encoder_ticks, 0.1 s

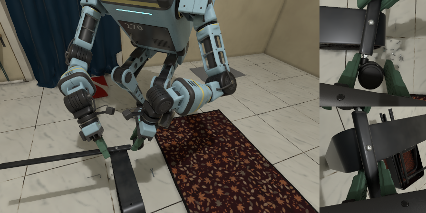R joints 89 -2 -53 58 -128 53 -97, 656 114 356, 22 60 -77, 65 49 58, 19. L joints 68 33 -34 103 -132 78 -19, 578 183 371, 23 -35 -91, -82 -57 1, 40. Torso joints 63. Camera 971 428 886, -75 -29 -60, -40 92 5
3058,2020,1448,2706,586,2650,945,19,2818,2423,1664,3218,542,2930,1829,40,63

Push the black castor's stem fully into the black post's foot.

3064,2021,1450,2697,595,2656,932,0,2816,2429,1666,3222,547,2933,1822,31,63
